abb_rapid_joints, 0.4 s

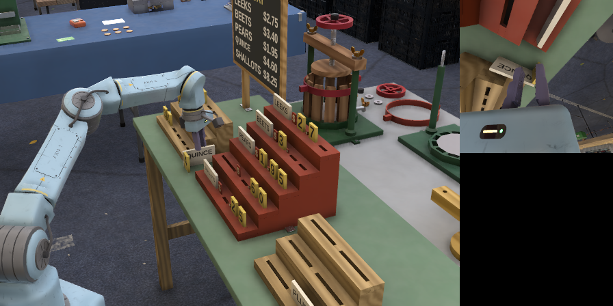R joints -22 65 -67 59 -100 -100 89, 708 -60 102, -5 -14 -99, -100 -4 5, 20. Torso joints 434. Base. Camera -555 -861 893, 77 42 -48, 47 -88 -3
MoveAbsJ [-21.6,65.5,-67.1,58.8,-100.2,-100.3,88.5], vmax, fine, tool0;
g_MoveTo 20.4;
Set_torso [433.5];
Set_base [0.0,0.0,0.0];

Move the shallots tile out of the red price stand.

MoveAbsJ [-21.9,66.5,-70.1,60.3,-99.6,-102.5,104.3], vmax, fine, tool0;
Set_torso [434.4];
Set_base [-0.1,-0.1,0.0];
